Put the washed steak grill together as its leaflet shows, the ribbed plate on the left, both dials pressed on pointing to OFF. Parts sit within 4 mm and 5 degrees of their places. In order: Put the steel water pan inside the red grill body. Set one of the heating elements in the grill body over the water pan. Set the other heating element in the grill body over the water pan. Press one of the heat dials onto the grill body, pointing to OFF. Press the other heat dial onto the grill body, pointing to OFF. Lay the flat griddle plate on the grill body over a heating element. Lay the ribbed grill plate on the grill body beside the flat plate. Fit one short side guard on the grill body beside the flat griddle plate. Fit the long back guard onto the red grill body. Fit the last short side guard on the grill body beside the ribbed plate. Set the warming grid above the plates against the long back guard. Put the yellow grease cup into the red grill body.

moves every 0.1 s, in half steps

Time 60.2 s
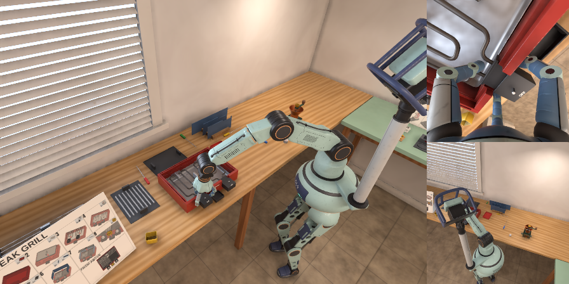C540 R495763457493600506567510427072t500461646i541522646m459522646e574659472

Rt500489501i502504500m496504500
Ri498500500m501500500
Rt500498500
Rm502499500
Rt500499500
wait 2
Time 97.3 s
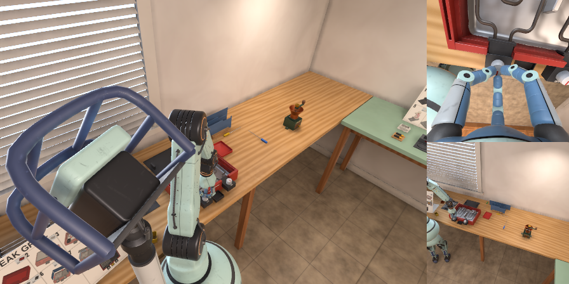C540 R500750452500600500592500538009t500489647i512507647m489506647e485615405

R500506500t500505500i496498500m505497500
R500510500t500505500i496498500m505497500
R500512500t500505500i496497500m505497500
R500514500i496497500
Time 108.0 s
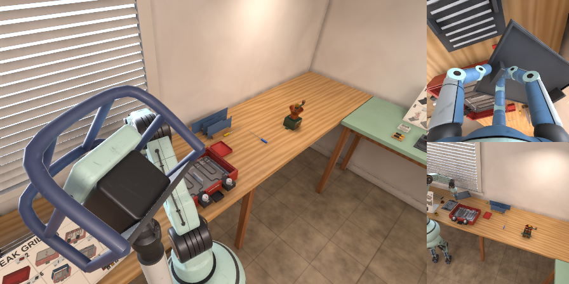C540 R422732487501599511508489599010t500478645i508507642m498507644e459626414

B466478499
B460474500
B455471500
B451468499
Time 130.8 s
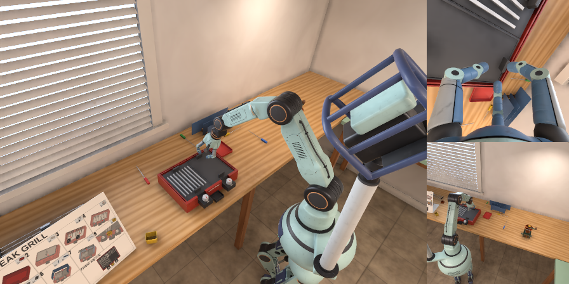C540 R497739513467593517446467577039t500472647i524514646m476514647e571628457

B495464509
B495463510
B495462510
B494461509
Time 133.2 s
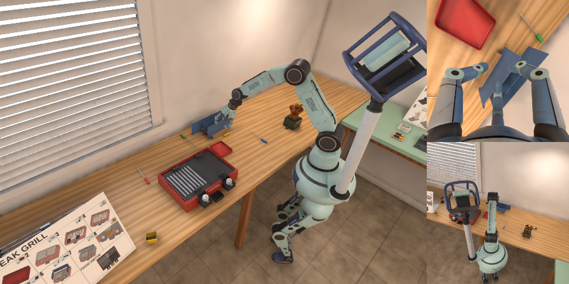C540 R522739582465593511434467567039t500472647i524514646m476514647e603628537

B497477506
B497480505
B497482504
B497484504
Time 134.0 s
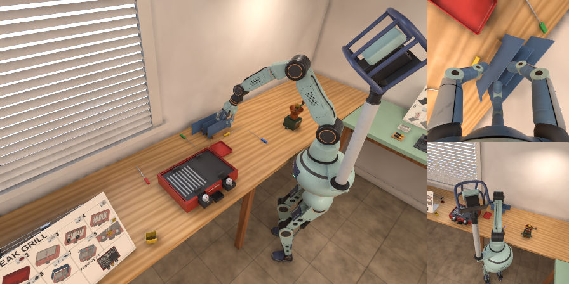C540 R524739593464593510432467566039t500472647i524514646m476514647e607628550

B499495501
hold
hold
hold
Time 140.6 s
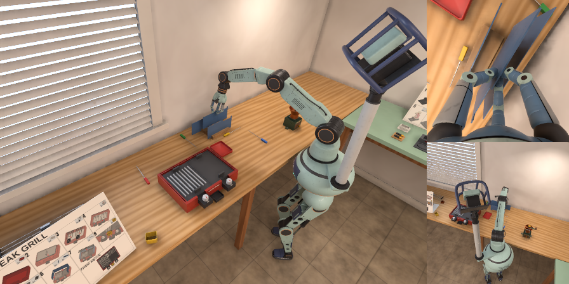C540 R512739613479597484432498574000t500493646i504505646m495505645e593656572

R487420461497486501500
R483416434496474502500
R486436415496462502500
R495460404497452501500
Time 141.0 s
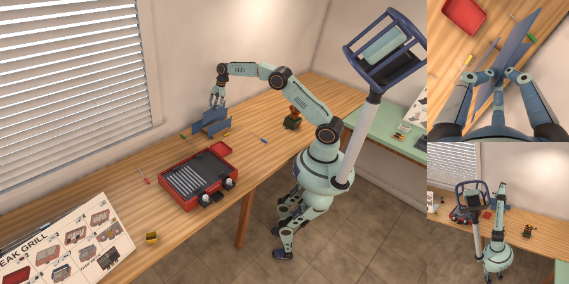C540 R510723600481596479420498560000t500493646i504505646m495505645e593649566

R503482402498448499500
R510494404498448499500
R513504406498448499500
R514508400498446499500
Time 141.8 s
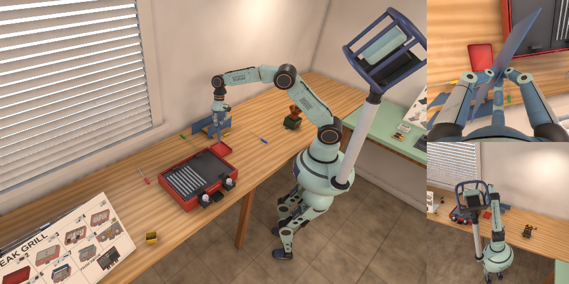C540 R516724553503595470401498484000t500493646i504505646m495505645e593638545

R515514388497448498500
R514516397497448498500
R513516409497450498500
R512520422498454499500
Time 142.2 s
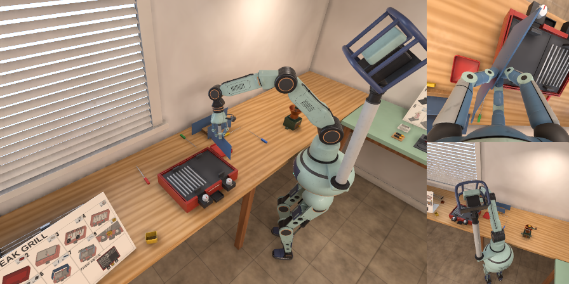C540 R519727530516595472415499447000t500493646i504505646m495505645e590638535

R509526442498464499500
R506528466498478499500
R503518485498488499500
hold
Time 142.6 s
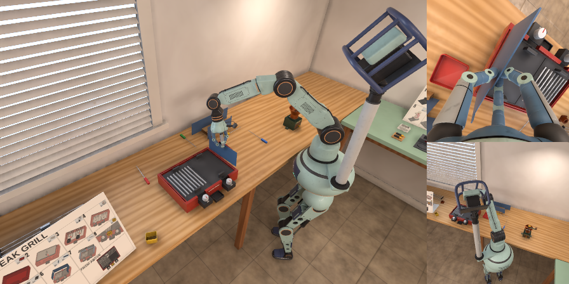C540 R521732521522594475427499432000t500493646i504505646m495505645e588640530

hold
R500506500502502501500
R502514501
R502518501503502499500
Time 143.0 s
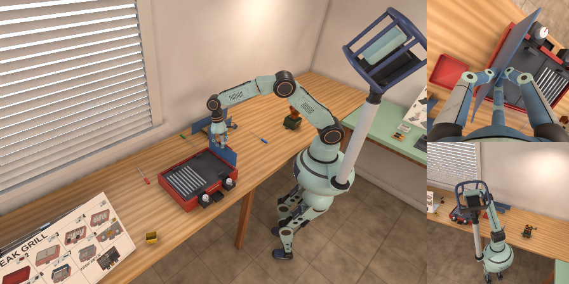C540 R521734521521595475427499432000t500493646i504505646m495505645e588640530

R500516500
R499510502
R498504503
R494500506
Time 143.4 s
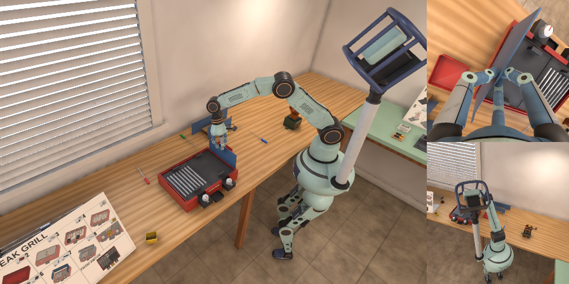C540 R521737522522595476426500432000t500493646i504505646m495505645e587642530

R494500506
R499504502502500504500
R504508498507500507500
R504510493508500505500
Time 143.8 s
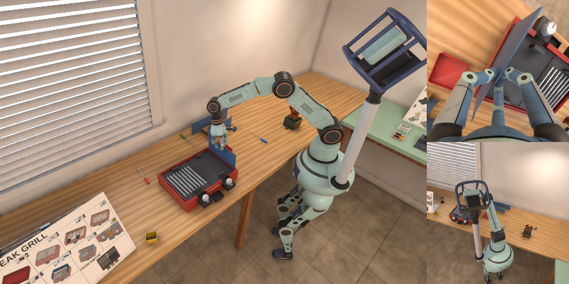C540 R521738522519596478426500432000t500493646i504505646m495505645e587641530

R503510492506500502500
R502512494506500499500
R500512496505500496500
R499508497
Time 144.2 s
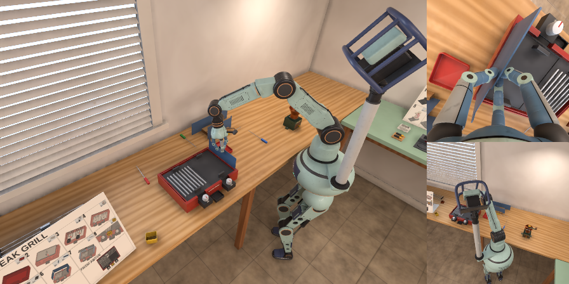C540 R521740521520596483426503432000t500493646i504505646m495505645e587641528

hold
hold
R500500500
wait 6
Ri468479464m532479466
Rt500530478i470479466m530480468
Rt500515491i485489487m515489487
R500502500t500499500i503500500m497500500
R500504500t500497500i506501500m494501500
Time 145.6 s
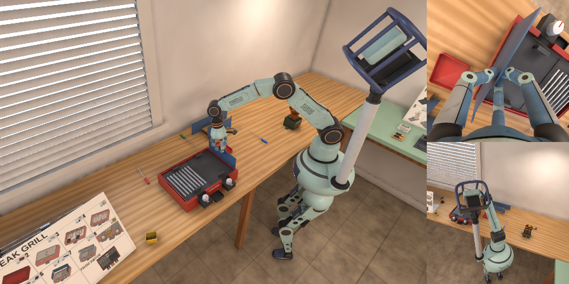C540 R521740521520596483426503432000t500492646i506505646m494505645e587642528

Rt500496499i507502500m492502500
Rt500489500i514505501m486505501
Rt500487500i514506501m486506502
Rt500491501i509504501m492504502
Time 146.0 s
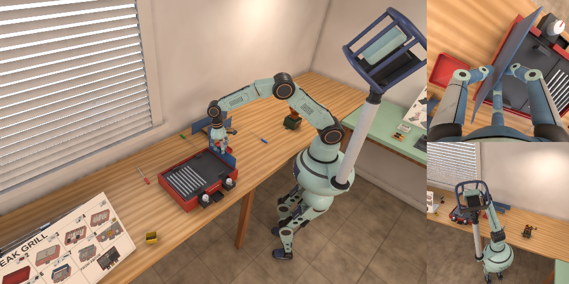C540 R521741521520596483426503432024t500481646i518510646m481510645e587642528

Rt500497500i503501500m498501501
hold
Ri499500500
Rm501500500
Rm501500500
R501488498i499500500
R501468498m501500500
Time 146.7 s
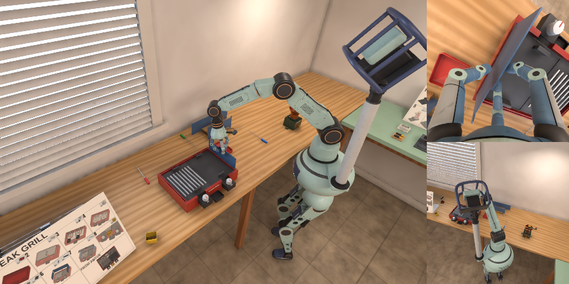C540 R521740521520596483426503432030t500478646i520511646m480511646e587641528

R500458504501502503500i499500500m501500500
R500456512503506507500
R497462531508518517500
R492476557513530528500
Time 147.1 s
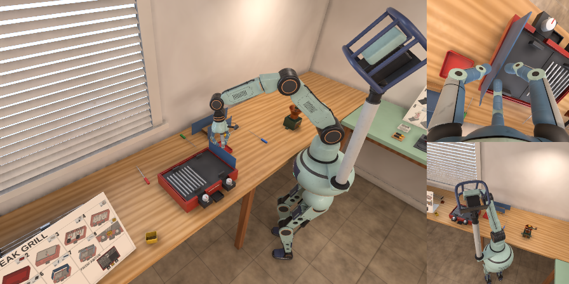C540 R521732523515598484424501435029t500478646i520511646m480511646e593635529

R490486582514542537500
R488492599512550544500
R485496612508552539500
R481502618504552531500
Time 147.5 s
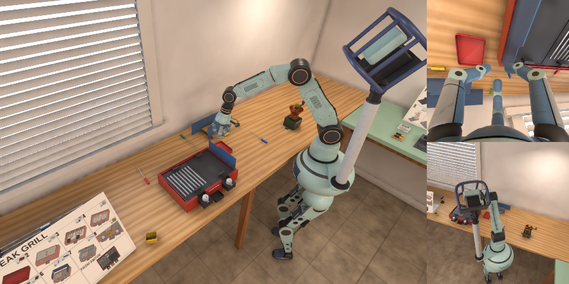C540 R517729545480598494408480467029t500478646i519511646m481511646e604625534

R480506620499548523500
R480508623496546517500
R479510622492544512500
R480512620491544511500
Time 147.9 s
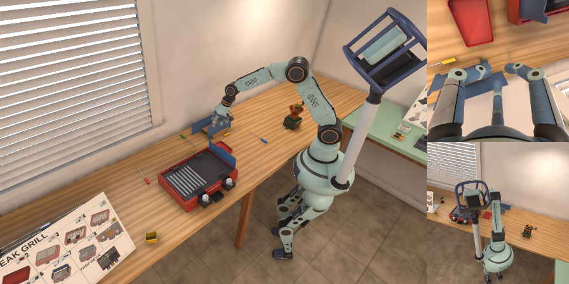C540 R511730572467594501406467502029t500478646i519511646m481511646e603628544

R481514621489544510500
R481516621483542508500
R483520622473544509500
R484522625466546509500
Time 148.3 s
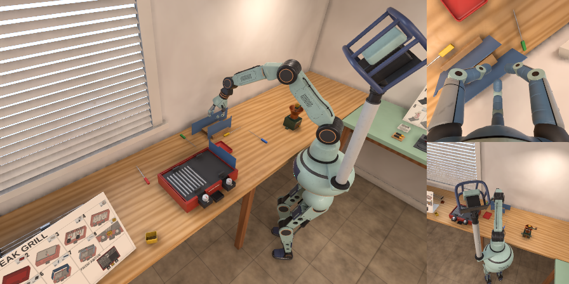C540 R507734599462592499414465538028t500478646i519511646m481511646e599638558

R485522616460542507500
R486524600458536506500
R491528577463528505500
R495530549475518503500
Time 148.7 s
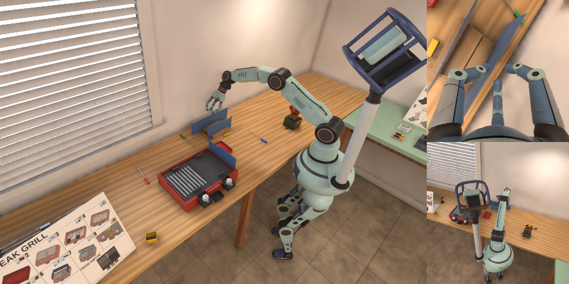C540 R504739620456588483430479569028t500478646i519511646m481511646e595658576

R498522525487510501500
R498510506
R500502500499500502500
hold
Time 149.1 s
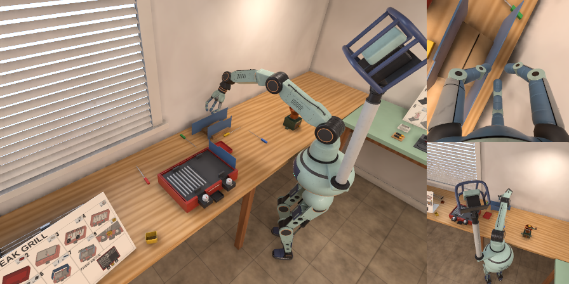C540 R504742623455587480433483573028t500478646i519511646m481511646e594664580

hold
R501514498502500501500
R503540495503500502500
R503554495503500502500
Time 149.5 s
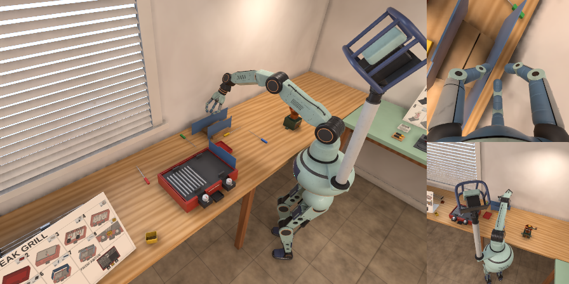C540 R504746623454587480434481572028t500478646i519511646m481511646e594664580

R501552498
R500536500
R500516500
hold
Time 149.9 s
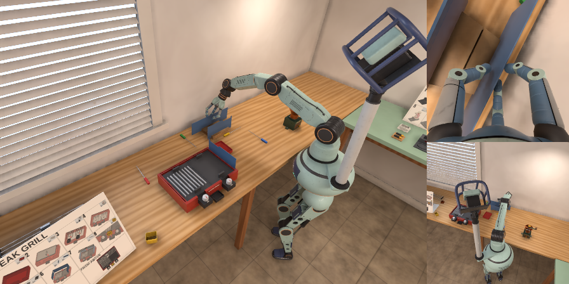C540 R504754623454587481434481572028t500478646i519511646m481511646e593667581

R501500498
hold
Rt500501500m501500500
Rt500505500i496498500m504498500
hold
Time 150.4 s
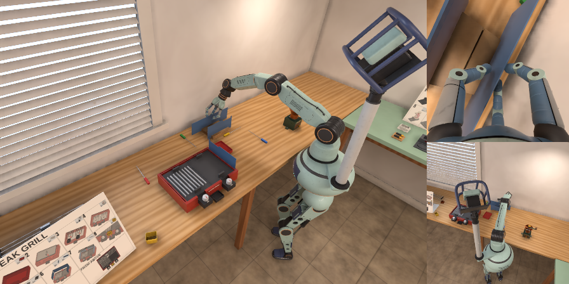C540 R504754622454587481434481572026t500479646i519511646m482510646e593666581

Rt500505500i496498500m504498500
Rt500505500i496498500m504498500
Rt500505500i496498500m504498500
Rt500505500i496498500m504498500
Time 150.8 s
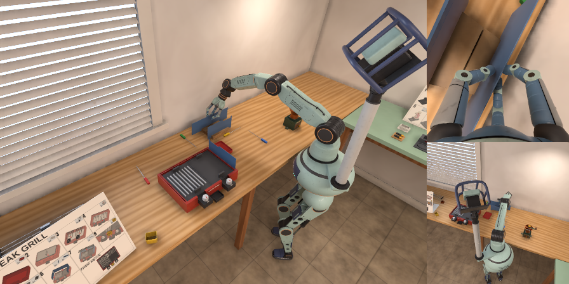C540 R504754622454587481434481572014t500486647i514508646m486508647e593666581

Rt500505500i496497500m504498500
Rt500505500i496497500m504498500
Rt500500499i496497500m504497500
Rt500499500i495497500m504497500
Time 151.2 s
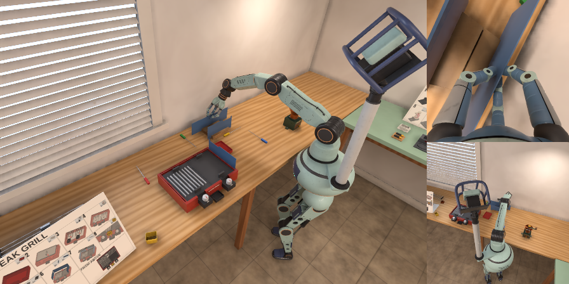C540 R504754622454587481434481572006t500490647i510507647m491506647e593666581

Ri495496500m505497500
Ri495496499m505497500
Rt500514492i484490488m516491489
Rt500526483i471483473m528484473
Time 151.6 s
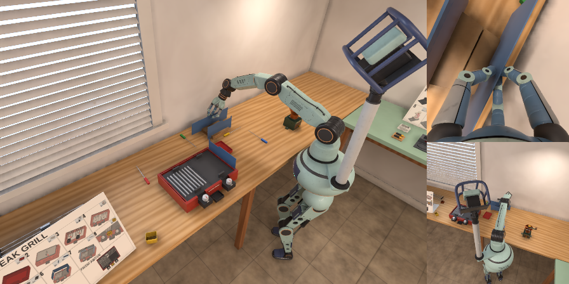C540 R504754622454587481434481572001t500489647i506504647m494503647e593666581

Rt500532476i464479461m535480461
Rt500530478i466480463m534481463
hold
hold
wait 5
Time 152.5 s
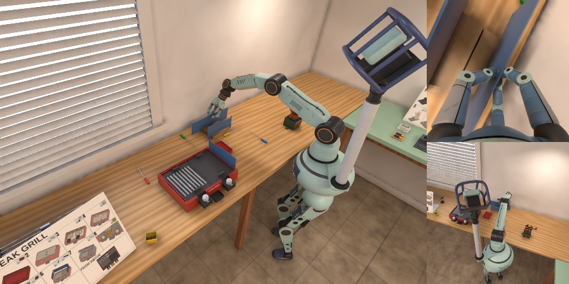C540 R504754622454587481434481572000t500491645i505503645m495503645e593667581

R500476500
R500452500
R502440501
R502444501
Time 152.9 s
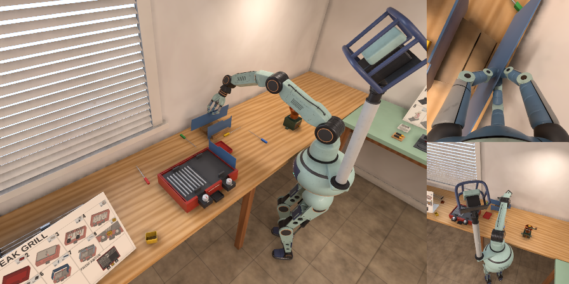C540 R504746623454587481434480572000t500491645i504503645m495502645e595662580

R500464500
hold
hold
hold
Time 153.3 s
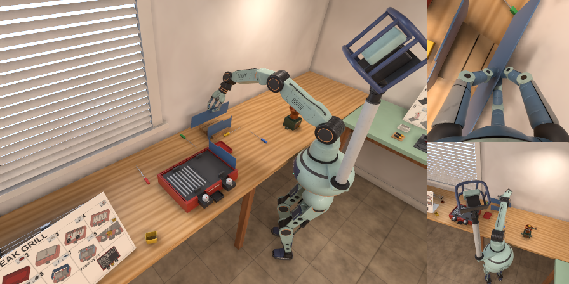C540 R504741623454587481434481572000t500491645i505503645m495502645e595661579

R499474487
R493450470
R484438440498500499500
R474440412
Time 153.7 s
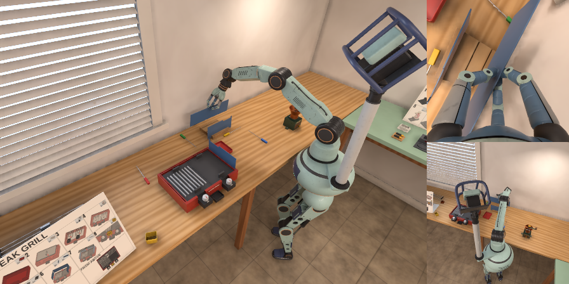C540 R502733616454587481434481573000t500491645i505503645m495502645e596654574

R468448394497498498500
R465456387
R462466385497500501500
R462476385497500501500
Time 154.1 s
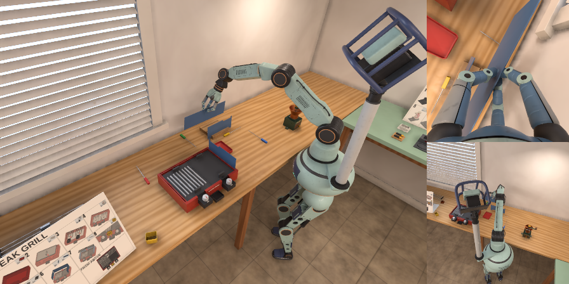C540 R495723591454587479434482573000t500491645i505503645m495502645e595644561

R463484384497500498500
R461488382497498498500
R461494382
R459496383497496501500
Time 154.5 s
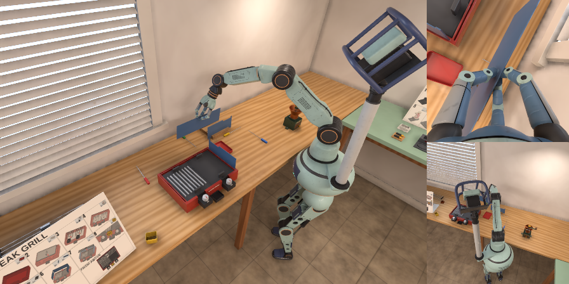C540 R486721565456587478433484572000t500491645i505503645m495502645e592641549

R460502384497494501500
R460508384
R460514384497498501500
R460522384496500500500
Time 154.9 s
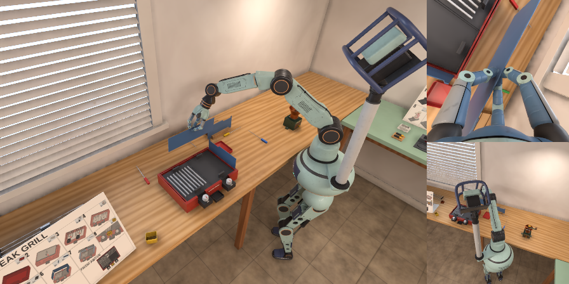C540 R478723539457587475431486571000t500491645i505503645m495502645e587643538

R464530394
R468534401496502500500
R477536428497504501500
R488532459i466480464
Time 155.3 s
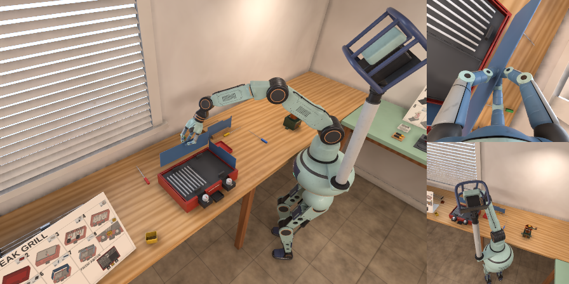C540 R471730518457586474432488572000t500491645i505503645m495502645e581650530

R495518482498502499500
hold
hold
R502498501
